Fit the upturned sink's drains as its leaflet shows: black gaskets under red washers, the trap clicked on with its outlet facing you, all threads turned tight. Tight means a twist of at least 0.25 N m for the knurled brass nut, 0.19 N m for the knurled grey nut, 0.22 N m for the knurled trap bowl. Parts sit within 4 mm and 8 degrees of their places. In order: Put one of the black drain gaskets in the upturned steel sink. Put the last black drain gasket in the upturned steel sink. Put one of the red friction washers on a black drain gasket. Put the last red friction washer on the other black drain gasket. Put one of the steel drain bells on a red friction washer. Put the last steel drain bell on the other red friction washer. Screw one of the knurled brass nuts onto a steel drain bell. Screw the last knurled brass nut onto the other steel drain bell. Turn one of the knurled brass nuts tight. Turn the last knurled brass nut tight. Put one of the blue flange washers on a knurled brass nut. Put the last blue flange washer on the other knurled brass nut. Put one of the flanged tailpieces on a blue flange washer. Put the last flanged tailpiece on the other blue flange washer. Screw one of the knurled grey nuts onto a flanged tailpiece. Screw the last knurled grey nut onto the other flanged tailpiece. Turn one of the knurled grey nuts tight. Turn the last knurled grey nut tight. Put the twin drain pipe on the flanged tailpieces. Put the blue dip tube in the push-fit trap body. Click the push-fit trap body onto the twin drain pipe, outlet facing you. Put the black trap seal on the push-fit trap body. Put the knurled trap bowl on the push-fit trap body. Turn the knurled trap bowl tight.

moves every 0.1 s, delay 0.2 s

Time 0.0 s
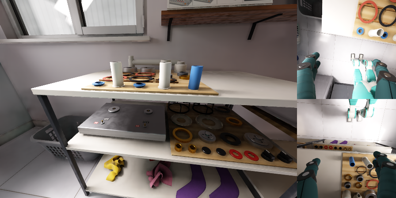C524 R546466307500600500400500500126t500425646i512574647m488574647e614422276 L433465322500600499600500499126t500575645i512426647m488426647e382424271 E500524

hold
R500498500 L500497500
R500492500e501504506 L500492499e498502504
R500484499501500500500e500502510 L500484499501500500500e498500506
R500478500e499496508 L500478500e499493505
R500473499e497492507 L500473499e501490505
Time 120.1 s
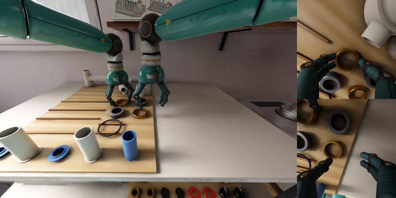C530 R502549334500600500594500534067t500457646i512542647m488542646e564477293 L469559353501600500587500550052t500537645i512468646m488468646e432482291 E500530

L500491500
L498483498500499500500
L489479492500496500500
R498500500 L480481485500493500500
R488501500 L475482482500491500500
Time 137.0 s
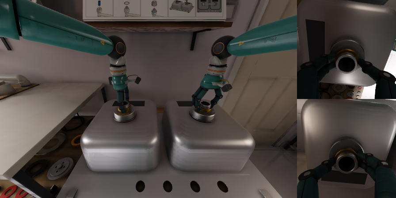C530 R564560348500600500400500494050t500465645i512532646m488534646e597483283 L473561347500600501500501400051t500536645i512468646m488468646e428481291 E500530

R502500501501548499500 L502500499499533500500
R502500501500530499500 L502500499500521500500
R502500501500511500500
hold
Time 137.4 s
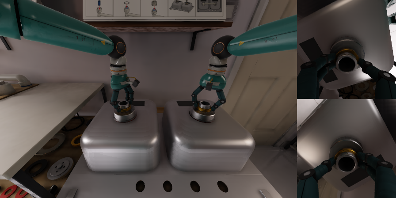C530 R564560348500600500427500568050t500465645i512532646m488534646e597483283 L473561347500600500448500414051t500536645i512468646m488468646e429481291 E500530

hold
R500500500500500500500
hold
hold
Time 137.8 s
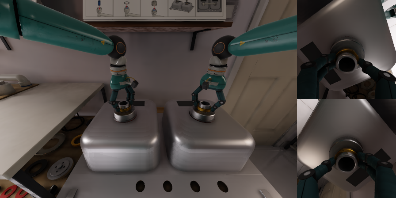C530 R564560348499600500430499571050t500465645i512532646m488534646e597483283 L473561347500600501446501416051t500536645i512468646m488468646e428481291 E500530

hold
R500500500500500500500
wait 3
Rt500521495m500482496 Lt500480496m500518496
R501500501499499499500t500510499i500492499m500491499 L502501499t500490499i500509499m500509499
R502500501t500499500i500500501m500500501 L502501499499500500500t500501500i500500501m500500501
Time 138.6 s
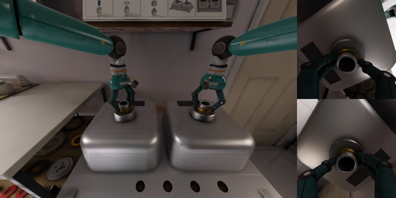C530 R564560348499600501430499571050t500465645i512532646m488534646e597483283 L473561347500600501446500416051t500536645i512468646m488468646e428481291 E500530

R502500501500498499500t500499500i500502500m500502500 L502501499499499500500t500501500i500498500m500498500
R503500500500494499500t500498500i500503500m500503500 L502501498499494500500t500502500i500497500m500497500
R502501500500475500500t500497500i500504500m500504500 L501500498500475500500t500503500i500496500m500496500
R501501500499456500500t500494500i500507500m500506500 L500499499500456500500t500506500i500493500m500492500
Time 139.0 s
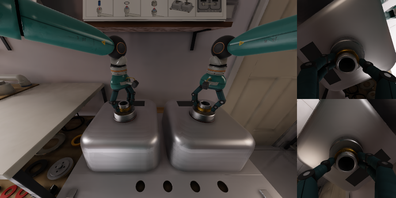C530 R564560348500600500427500568056t500463646i512535647m488536646e597483283 L474561347500600500450500414056t500538645i512466647m488465647e429481291 E500530

R501500500499447500500t500495500i500506500 L499500500500447500500t500503500m500493499
R500500500499445500500i500505500m500503500 L500500500500445500500
R500500500500444500500i500502500 L501500500501444500500m500499500
R500500501500444501500i500499500 L501500500501444500500
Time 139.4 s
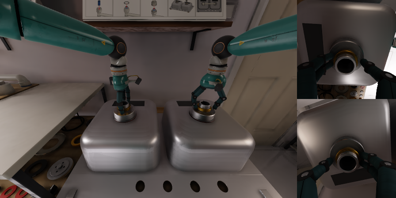C530 R565560348500600500401500512066t500458646i512541647m488541646e597482283 L474561346500600499510499400066t500543645i512460647m488459647e429481291 E500530

R500500501499445501500i500499500 L500500500500445500500
R499500501499445500500 L500500500500445500500
R499500501500444500500 L501500500500444500500
R499500500500444500500 L501500500500445500500
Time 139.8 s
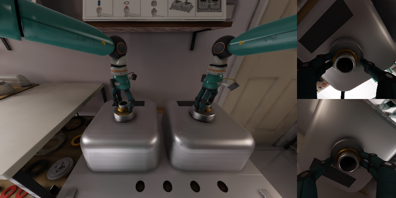C530 R565560348500600500425500434067t500457646i512542647m488541646e596482283 L474561346500600500580500440066t500542645i512459647m488458647e429482291 E500530

R500500500500445500500 L500500501501445500500
R500500500499445500500 L500501501501444500500
R500500500499445500500 L500500500500444500500
R499500500500444501500 L499500500500445500500
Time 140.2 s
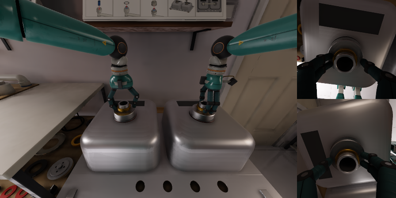C530 R565560349501600500508500400067t500457646i512542647m488541646e596482284 L474561347500600500595500530066t500542645i512459647m488458647e429482291 E500530

R499500500500444501500 L499500501501445500500
R499501499499445500500 L499500500501445500500
R499500499499445500500 L500500500500445499500
R500500500500445501500 L499501500500445499500
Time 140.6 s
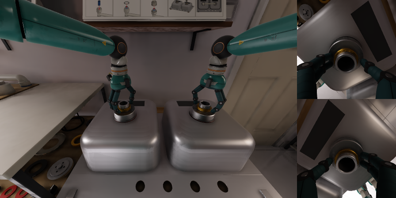C530 R564560349500600500573500432067t500457646i512542647m488541646e596481284 L474561347500600500551500586066t500542645i512459647m488458647e429482291 E500530

R500500500500445501500 L499501500500444500500
R500501499499445500500 L500500500500444500500
R500500499499444500500 L500499500500445500500
R500500499500444500500 L499500499500445500500
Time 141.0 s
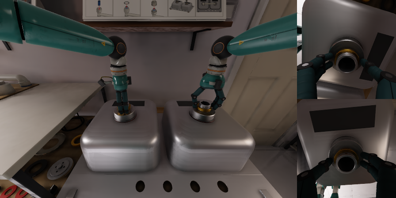C530 R564560348500600500598500518067t500457646i512542647m488541646e596481284 L474561347500600500461500592066t500542645i512459647m488458647e429483290 E500530

R501500500500445500500 L500500499500444500500
R501500500499445500500 L500500500500444500500
R501500499499445501500 L500500500500445500500
R501500500499445501500 L500501499500445500500
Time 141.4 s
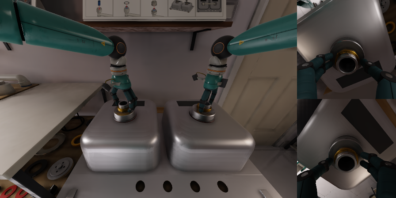C530 R564560348501600500562499579067t500457646i512542647m488541646e596481284 L474561347500600500410500543066t500542645i512459647m488458647e428484290 E500530

R501500500500444500500 L500500499500445500500
R500500500500448500500 L500500499500448500500
R501500500500468500500 L500500500500468500500
R500500500500489500500 L500500500500489500500
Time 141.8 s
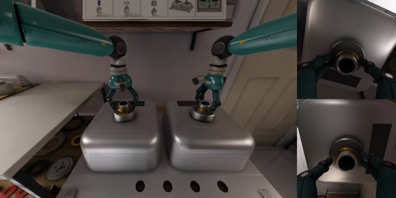C530 R564560348500600500483500599067t500457646i512542647m488541646e597480283 L474561346500600500407500463066t500542645i512459647m488458647e428484290 E500530

R500500500500498500500 L500500500
hold
hold
Rt500504500i500496500m500496500 Lt500496501i500504500m500504500
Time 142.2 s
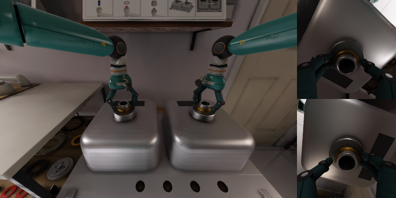C530 R564560348500600500465500594067t500457646i512542647m488541646e597480283 L474561346500600499416500446066t500542645i512459647m488458647e428485290 E500530

Rt500505500i500495500m500495500 Lt500495501i500505500m500505500
Rt500505500i500495500m500495500 Lt500495500m500505500
Rt500505500i500495500m500495500 Lt500495500i500505500m500505500
Rt500505500i500495500m500495500 Lt500495500i500505500m500505500
Rt500505500i500495500m500495500 Lt500499500i500505500m500505500
Rt500504499i500497499m500498500 Lt500501500i500505500m500501500
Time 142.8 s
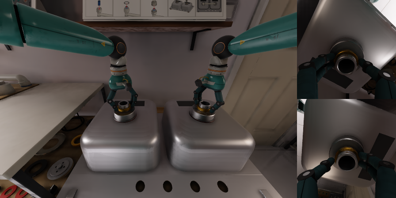C530 R564560348500600500465500594056t500463646i512536647m488536646e597480283 L474561346500600499416500446055t500537646i512465647m488464647e428485290 E500530

Rt500512498i500491499m500492499 Lt500495499i500503499m500503499
Rt500520495i500485497m500485497 Lt500485497i500508498m500509498
Rt500523493i500483496m500483496 Lt500477494i500514496m500516496
R500500500500504500500t500524493i500481496m500482496 L500500500500503500500t500476493i500516496m500517496
R500500500500522500500 L500500501500521500500i500517496m500518496
R500500500500541500500 L500499501500541500500
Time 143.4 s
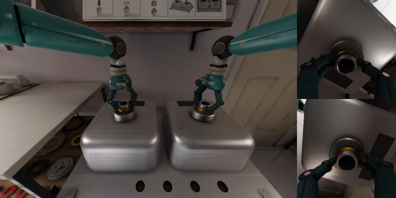C530 R564560348500600500467500594051t500466645i512535646m488534646e597480283 L474561346500600499415500447050t500534645i512468646m488466646e428485290 E500530

R499500500500550500500 L500499501500550500500
R499500501500552500500 L501500501500552500500
R499500501500552500500 L501500502500552500500
R500500501501552499500 L502499502500552500500
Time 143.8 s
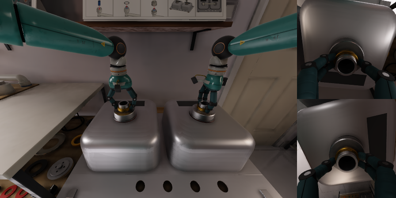C530 R564560348500600500525500597051t500466645i512534646m488534646e597481283 L473561346500600499400500503050t500534645i512468646m488466646e428484290 E500530

R500500502501552499500 L502499502500552500500
R500500502501552500500 L503499501500553499500
R501500502501552500500 L503499501500553499500
R501500503501552500500 L504499501500552500500
